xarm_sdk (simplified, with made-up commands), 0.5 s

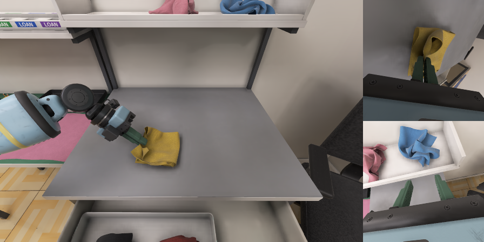R 690 -231 574, 71 0 -71, 0 -100 0, 50. L 554 128 152, -7 -67 -74, -6 -74 67, 5. Base. Head 0 42. Camera 242 0 522, 74 0 -67, 0 -100 0
right.set_servo_cartesian([689.7, -230.5, 574.5, -179.8, -45.1, -0.4])
right.set_gripper_position(387)
left.set_servo_cartesian([553.6, 127.9, 151.6, 138.0, 0.4, -5.3])
left.set_gripper_position(35)
base.move(0.0, 0.0, 0.0)
head.move(0.1, 42.0)

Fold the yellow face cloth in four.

right.set_servo_cartesian([689.6, -230.5, 574.6, -179.8, -45.1, -0.3])
left.set_servo_cartesian([552.5, 129.2, 146.9, 138.1, 0.3, -5.3])
left.set_gripper_position(31)
base.move(-0.1, 0.0, 0.0)
